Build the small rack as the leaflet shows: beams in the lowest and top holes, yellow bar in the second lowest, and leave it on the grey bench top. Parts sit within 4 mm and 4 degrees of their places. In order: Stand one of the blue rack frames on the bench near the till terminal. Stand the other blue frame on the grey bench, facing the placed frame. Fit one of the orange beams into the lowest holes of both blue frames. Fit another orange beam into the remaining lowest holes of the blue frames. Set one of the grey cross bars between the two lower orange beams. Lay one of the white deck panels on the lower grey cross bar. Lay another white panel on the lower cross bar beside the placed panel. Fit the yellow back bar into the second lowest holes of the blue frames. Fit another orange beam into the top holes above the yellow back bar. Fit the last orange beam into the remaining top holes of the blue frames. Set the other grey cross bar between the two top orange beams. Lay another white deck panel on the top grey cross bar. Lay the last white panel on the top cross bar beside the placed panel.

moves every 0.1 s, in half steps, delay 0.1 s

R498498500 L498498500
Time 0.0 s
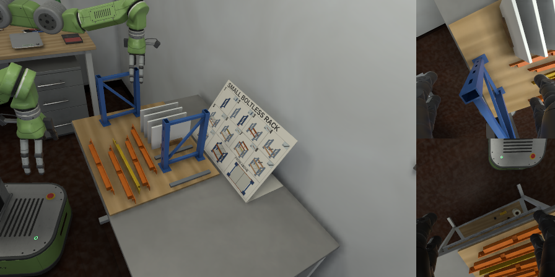C541 R395674406500600500487500599126t518426647i518574647m482574647r482426647e323638413 L446658521500600500513500401126t518574647i518426647m482426647r482574647e370612515

R498494500 L498492500
R498480501e502482500 L498478500e502480500
R498466501e502468500 L496464501e502466500
R498460501e502462500 L496460501e502462500
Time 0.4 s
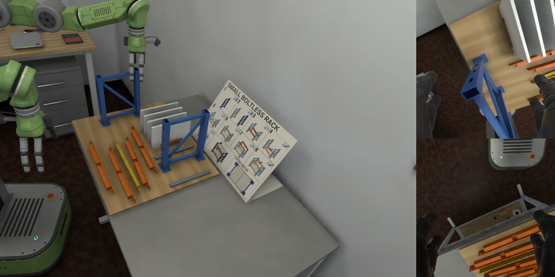C541 R395671406500600500487500599126t518426647i518574647m482574647r482426647e323636413 L446655521500600500513500401126t518574647i518426647m482426647r482574647e371610515

R496468499e502468500 L496470501e502468500
L498484500
R498496500
hold
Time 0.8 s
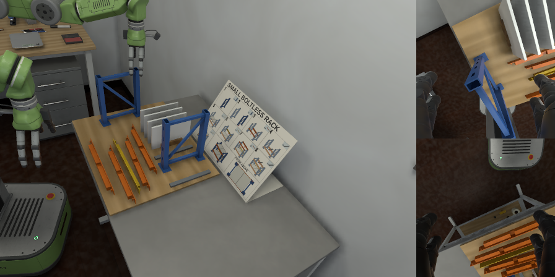C541 R395666406500600500487500599126t518426647i518574647m482574647r482426647e323630413 L446650521500600500513500401126t518574647i518426647m482426647r482574647e371603515

hold
hold
hold
hold
hold
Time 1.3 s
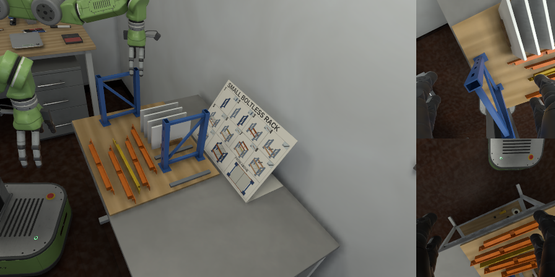C541 R395666406500600500487500599126t518426647i518574647m482574647r482426647e323630413 L446650521500600500513500401126t518574647i518426647m482426647r482574647e371604515

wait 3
B501499501
B504493506
B508483513
B514473522
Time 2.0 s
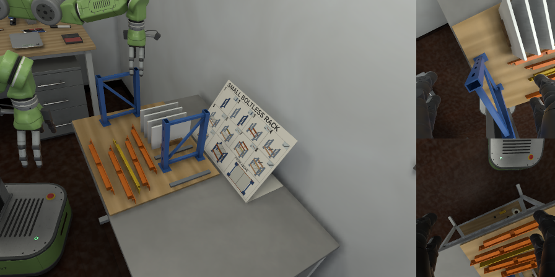C541 R396666406500600500486500599126t518426647i518574647m482574647r482426647e324630412 L446650521500600500514500401126t518574647i518426647m482426647r482574647e371604515

B519465529
B524457535
B528451540
B531446544
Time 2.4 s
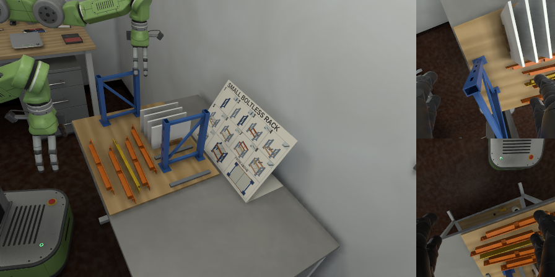C541 R409666402500600500479500598126t518426647i518574647m482574647r482426647e337630402 L450650520500600500521500402126t518574647i518426647m482426647r482574647e376603508

B532443547
B533441549
B534441549
B533443548
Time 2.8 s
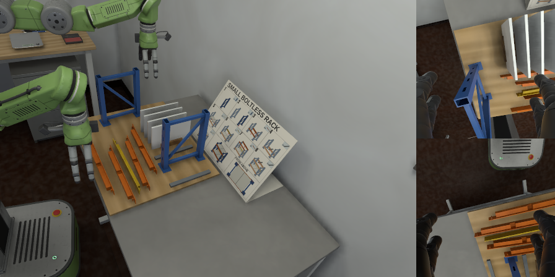C541 R434666396500600500465500594126t518426647i518574647m482574647r482426647e362630387 L458650519500600500535500406126t518574647i518426647m482426647r482574647e386604498

B531446545
B528451541
B524457536
R493496504 B520464530
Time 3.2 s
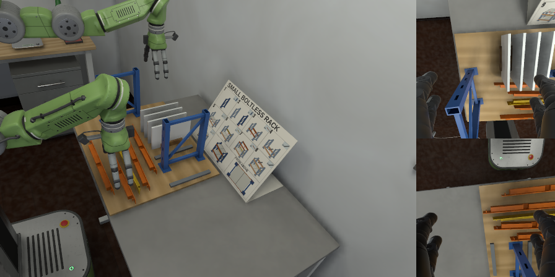C541 R458667394499600500453500588126t518426647i518574647m482574647r482426647e388630376 L466650519500600500547500412126t518574647i518426647m482426647r482574647e396604489

B515472523
B509482515
B504492507
hold
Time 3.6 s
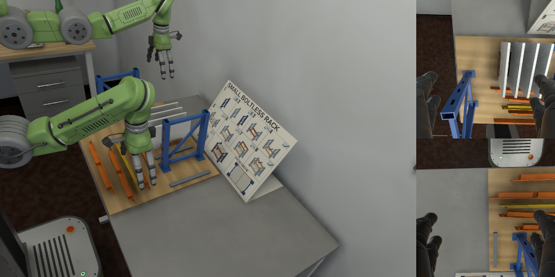C541 R471667395499600500447500585126t518426647i518574647m482574647r482426647e402630371 L469651521500600500553500415126t518574647i518426647m482426647r482574647e402604485

hold
hold
hold
hold
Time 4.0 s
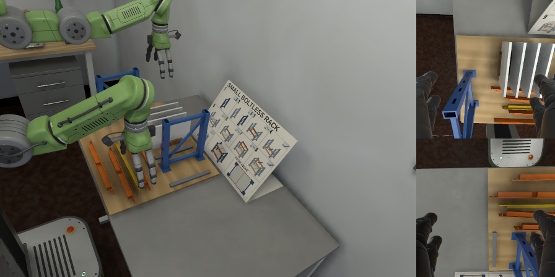C541 R470666396500600500446500584126t518426647i518574647m482574647r482426647e402630371 L468650521500600500554500416126t518574647i518426647m482426647r482574647e402604484

hold
hold
hold
hold
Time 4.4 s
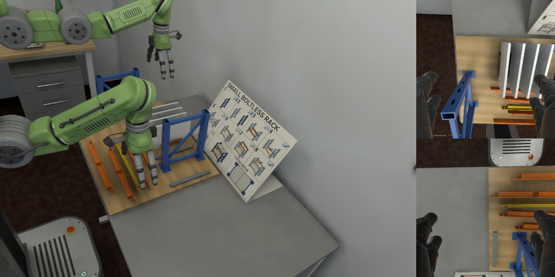C541 R471666396500600500446500584126t518426647i518574647m482574647r482426647e402630371 L469650521500600500553500416126t518574647i518426647m482426647r482574647e403604484

R501496504t500502500i500499500m500499500r500501500 L481498510500496500500t500498500i500502500m500502500r500498500
R508494510t500507500i500493500m500493500r500507500 L466498520500490500500t500493500i500507500m500507500r500493500
R515490516t500512500i500488500m500488500r500512500 L444498535500478500500t500488500i500512500m500512500r500488500
R518488519t500511500i500489500m500489500r500511500 L426496547500468500500t500489500i500511500m500511500r500489500
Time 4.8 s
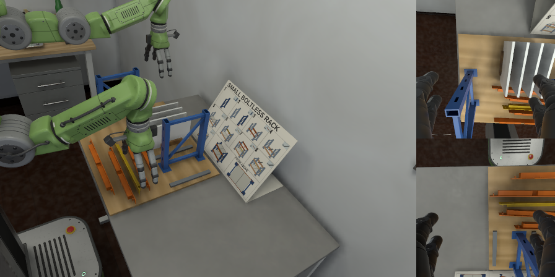C541 R472666397500600500446500584126t518429647i518571647m482571647r482429647e404629372 L466650523500600500556500417126t518571647i518429647m482429647r482571647e400604485

R523486524t500509499i500490499m500490499r500510499 L412494556500458500500t500491500i500511500m500511500r500489500
R529482532t500506500i500489500m500489500r500511500 L405492558500452500500t500494500i500511500m500511500r500489500
R534480537t500504500i500489500m500489500r500511500e526494513 L400494559500446502500t500495500i500511500m500511500r500489500e449502516
R537478540t500505500i500488500m500488500r500512500 L401494557500444502500t500495500i500511500m500511500r500489500
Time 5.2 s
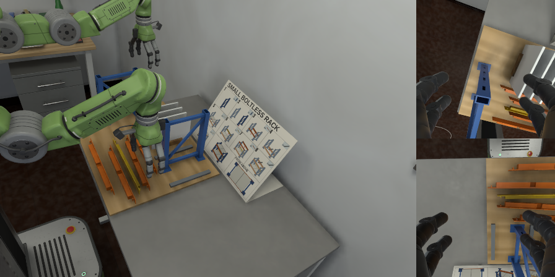C541 R477663402499600500446500584099t518442647i518557647m482557647r482443647e410627375 L448649534501600500578500437099t518558647i518443647m482443647r482557647e390608488

R537476542t500507500i500489500m500489500r500511500 L403492558500446502500t500494500i500511500m500511500r500489500
R537476542t500508500i500489500m500489500r500511500 L405492557500448502500t500492500i500511500m500511500r500489500
R537474542t500509500i500488500m500488500r500512500 L413490552500454500500t500491500i500512500m500512500r500488500
R533472541t500509500i500488500m500488500r500512500 L420490546500462500500t500491500i500512500m500512500r500488500
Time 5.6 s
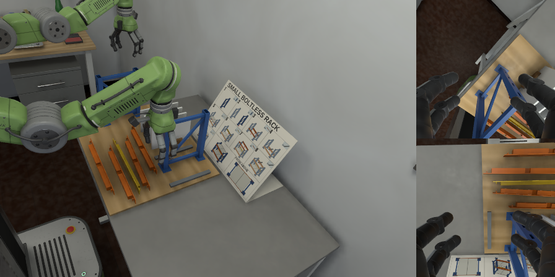C541 R485659411499600500446500584078t518450647i518543647m482543647r482457647e420623380 L428648547500600500596499473078t518551647i518457647m482457647r482543647e379608491

R530472543t500509500i500488500m500488500r500512500 L432492539500472502500t500491500i500512500m500512500r500488500
R528472544500502498500t500508500i500488500m500488500r500512500 L447492532501480502500t500492500i500512500m500512500r500488500
R527476548t500511500i500489500m500489500r500511500 L462496521501488502500t500489500i500513500m500513500r500488500
R524480551t500512500i500494500m500494500r500506500 L474496512500492500500t500488500i500513500m500513500r500487500
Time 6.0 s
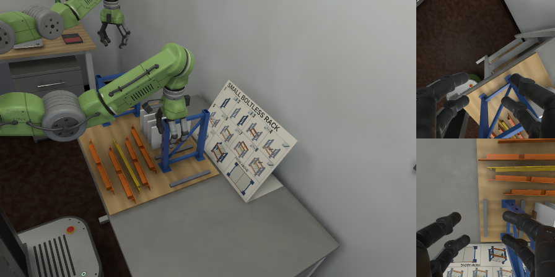C541 R492653421500600499447500585053t518461647i518529647m482529647r482471647e429618386 L413646556501600500600499495053t518540647i518470647m482470647r482530647e373608494

R522484553t500512500i500496500m500496500r500504500 L486496505t500488500i500508500m500508500r500489500
R519486554t500502499i500495499m500495499r500505499 Lt500487500i500506500m500506500r500494500
R517492554t500508497i500485495m500485495r500515495 Lt500487500i500504500m500504500r500496500
R513496553t500505500i500500499m500500499r500500499 L499498498t500496499i500508498m500508498r500493498
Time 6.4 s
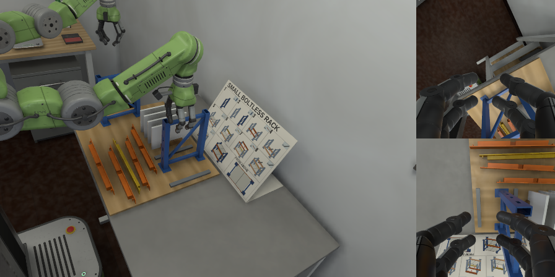C541 R497650433500600499447501585033t518473647i518522647m482522647r482478647e437615394 L410646558501600500600499499027t518525647i518482647m482482647r482517647e372608495

R510498550t500506499i500494498m500494498r500506498 Lt500491496i500517493m500517493r500483493
R509498546t500498501i500508502m500508502r500492502 Lt500498499i500502499m500502499r500498499
R508500541502500499500t500500501i500503501m500503501r500497501 Lt500492498i500506498m500506498r500495498
R508502535i500506502m500506502r500494502 Lt500490497i500508496m500509496r500491496
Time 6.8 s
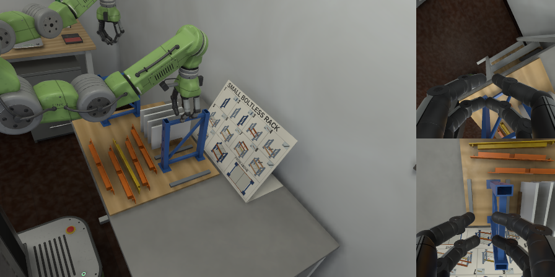C541 R500650445500600499447501585022t518478645i518516645m482516645r482484645e442614402 L410646558501600500600499499004t518515645i518494643m482493644r482507644e372608495

R505504530 Lt500503501i500494502m500494502r500506502
R504504524 Lt500505503i500490504r500508503
R503506519 Lm500492503
R503508513
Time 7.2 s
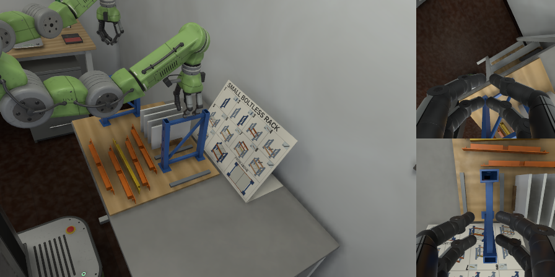C541 R502651452500600500447500585028t518478647i518522646m482522646r482478646e445614406 L410646558501600500600499499008t518514645i518490645m482489645r482511645e372608495

R500508506
R500506502 Lr500501500
hold
hold
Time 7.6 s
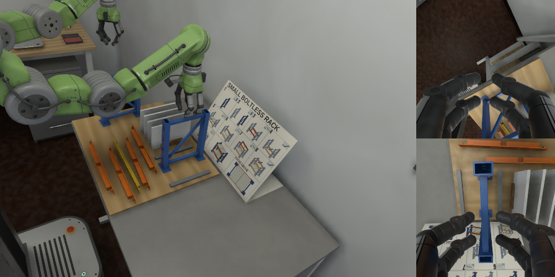C541 R502653455500600500447500585028t518478647i518522647m482522647r482478647e446614408 L410646558501600500600499499014t518515647i518485647m482486647r482514646e372608495

hold
hold
hold
R498498493 L498496493
hold
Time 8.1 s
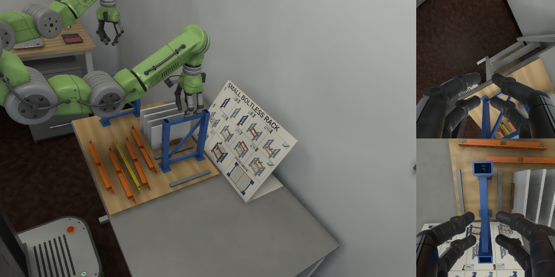C541 R502653455500600500447500585028t518478647i518522647m482522647r482478647e446615408 L410646558501600500600499499014t518515647i518485647m482486647r482515646e372608495

hold
hold
R499512496
R499526496e502508499
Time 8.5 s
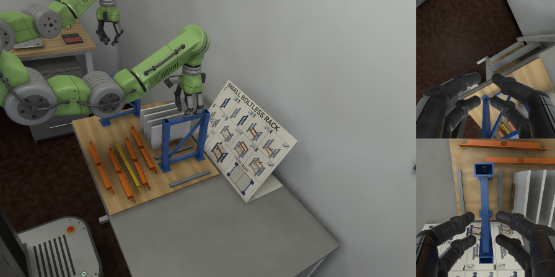C541 R502653454500600500447500585028t518478647i518522647m482522647r482478647e445615407 L410646558501600500600499499014t518515647i518485647m482486647r482515646e371608495

R499532496e500510498
R499530498500502500500e499510498
R499526498
R499518498
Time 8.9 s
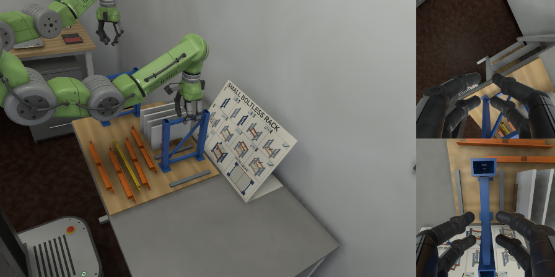C541 R502660454500600500448500585028t518478647i518522647m482522647r482478647e445617407 L410646558501600500600499499014t518515647i518485647m482486647r482515646e371608495

R499510498
R499504496
hold
hold
hold
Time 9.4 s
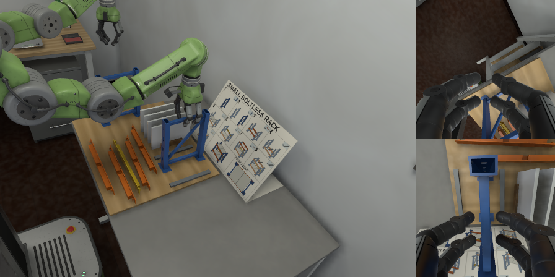C541 R502662454500600500448500585028t518478647i518522647m482522647r482478647e444619406 L410646558501600500600499499014t518515647i518485647m482486647r482515646e371608495

R499498498t500505500i500495500m500495500r500505500
hold
Rt500505500i500495500m500495500r500505500
Rt500505500i500495500m500495500r500505500
Rt500505500i500495500m500495500r500505500
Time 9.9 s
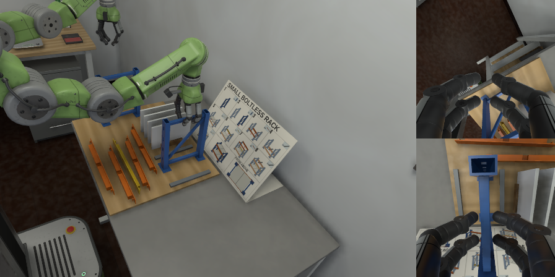C541 R502662454500600500448500585018t518483647i518517647m482517647r482483647e444619406 L410646558501600500600499499014t518515647i518485647m482486647r482515646e371608495

Rt500505500i500495500m500495500r500505500
Rt500505500i500495500m500495500r500505500
Rt500500499i500495500m500495500r500505500
Rt500505498i500492497m500492497r500507497
Rt500515493i500480490m500480490r500520490
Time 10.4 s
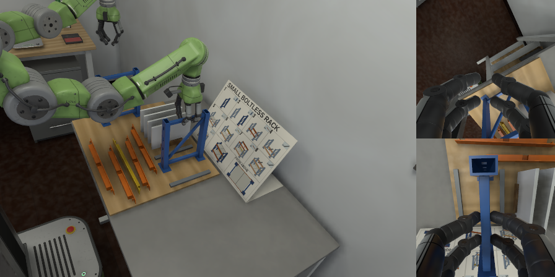C541 R502662454500600500448500585010t518487647i518512647m482512647r482488647e444619406 L410646558501600500600499499014t518515647i518485647m482486647r482515646e371608495

Rt500524488i500469481m500469481r500531481
Rt500525486i500467479m500467479r500534479
hold
Rt500523487m500468480r500532480
hold
L499498498
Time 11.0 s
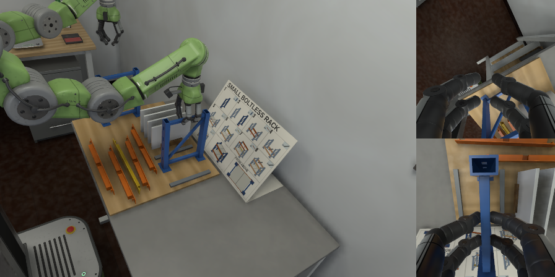C541 R502662454500600500448500585006t518489646i518511646m482511646r482489646e444619406 L410646558501600500600499499014t518515647i518485647m482486647r482515646e371608495

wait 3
R499482496
R500468492
R508464475
R516468454
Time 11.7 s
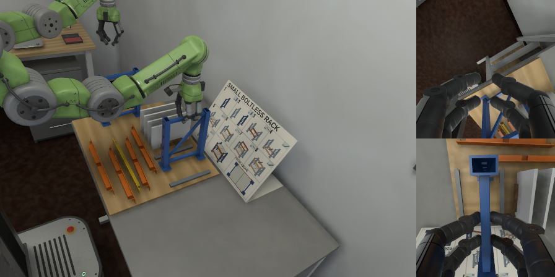C541 R503659454500600500448500585006t518489646i518511646m482511646r482489646e445617406 L410646558500600500600500499014t518515647i518485647m482486647r482515646e371608495

R527474426
R536478406
R540484392
R539488386
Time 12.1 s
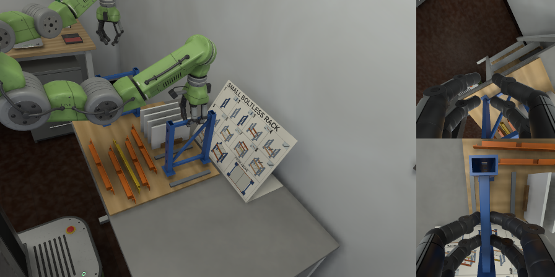C541 R508654440500600500448500585006t518489646i518511646m482511646r482489646e446616400 L410646558501600500600499499014t518515647i518485647m482486647r482515646e371608495

R537494386
R537496386500498500500
R537500386
R535502385
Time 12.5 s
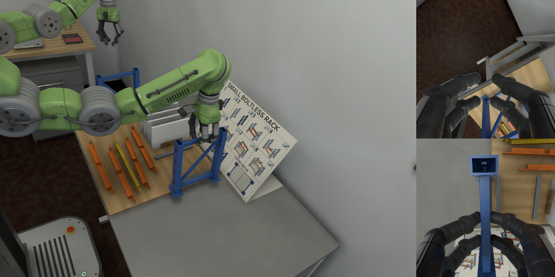C541 R517653416500600501447499585006t518489646i518511646m482511646r482489646e449615389 L410646558501600500600499499014t518515647i518485647m482486647r482515646e371608495

R535504385
R535502387498500500500
R535502385
R533504385
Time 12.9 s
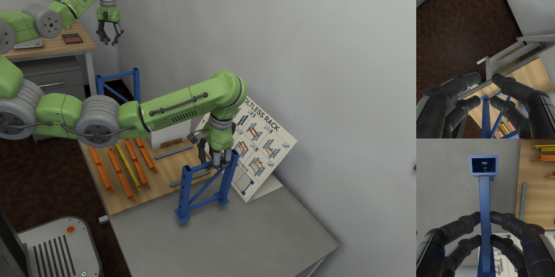C541 R525655392499600501447499585006t518489646i518511646m482511646r482489646e452615379 L410646558501600500600499499014t518515647i518485647m482486647r482515646e371608495

R533506387
R533506387
R533506387
R530506388
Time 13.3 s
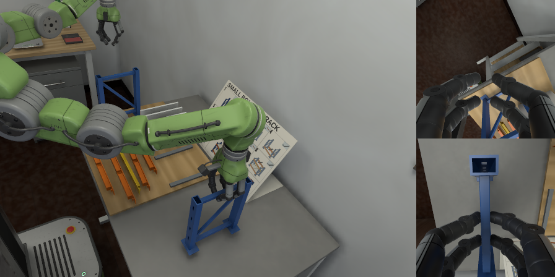C541 R533657367499600500447499585006t518489646i518511646m482511646r482489646e458613368 L410646557501600500600499499014t518515647i518485647m482486647r482515646e371608495

R527506393
R524506403
R520506420
R514508437499498498500
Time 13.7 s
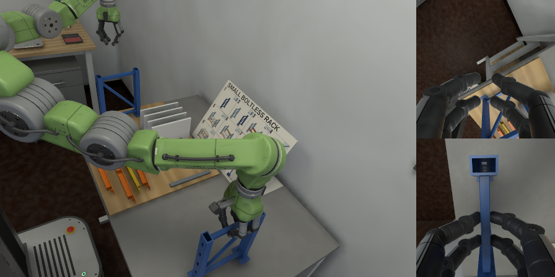C541 R540659344499600501447499585006t518489646i518511646m482511646r482489646e465608358 L410646557500600500600500499014t518515647i518485647m482486647r482515646e371608495

R508508461
R503508478
R500504492
R496498499
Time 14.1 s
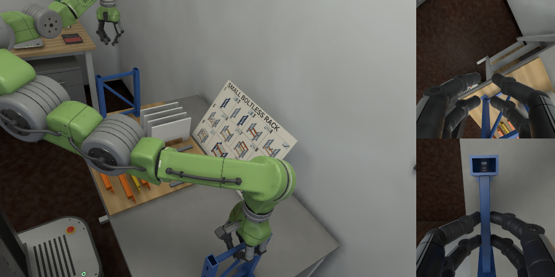C541 R543662334500600500446500584006t518489646i518511646m482511646r482489646e468605353 L410646557500600500600500499014t518515647i518485647m482486647r482515646e371608495

Re503480503
Re504480501
Re504484501
R498494501
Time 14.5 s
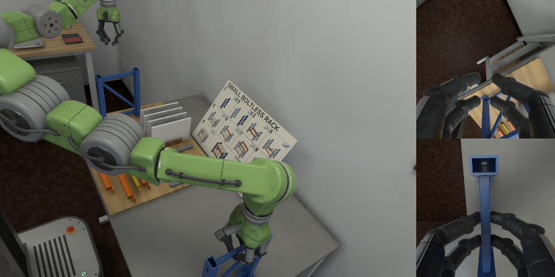C541 R543663334500600500446500584006t518489646i518511646m482511646r482489646e468605352 L410646557500600500600500499014t518515647i518485647m482486647r482515646e371608495

hold
hold
R495500503
R493506502
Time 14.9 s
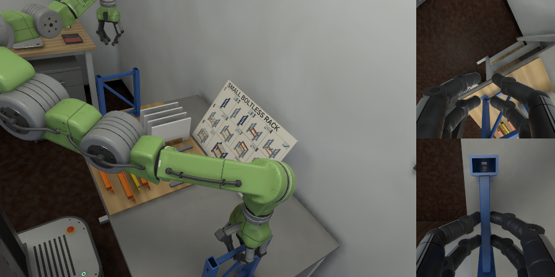C541 R543663334500600500446500584006t518489646i518511646m482511646r482489646e468603353 L410646557500600500600500499014t518515647i518485647m482486647r482515646e371608495

R493510502
R496508501
R496504501
hold
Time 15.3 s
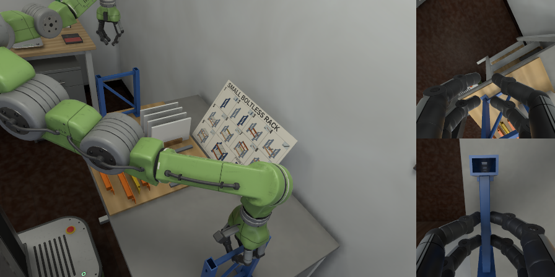C541 R543665334500600500446500584006t518489646i518511646m482511646r482489646e467605353 L410646557500600500600500499014t518515647i518485647m482486647r482515646e371607495

hold
hold
R496500499500502500500t500512495i500482492m500482492r500518492
Rt500499500i500499500m500499500r500501500
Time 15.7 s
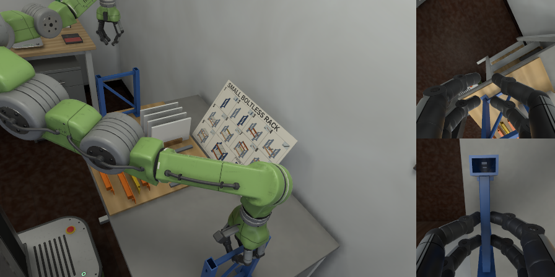C541 R543665334500600500446500584006t518489646i518511646m482511646r482489646e467605353 L410646557500600500600500499014t518515647i518485647m482486647r482515646e371608495

Ri500501500m500501500r500499500
Rt500499500i500501500m500501500r500499500
Rt500499499i500501499m500501499r500499499
Rt500498500i500502500m500502500r500498500
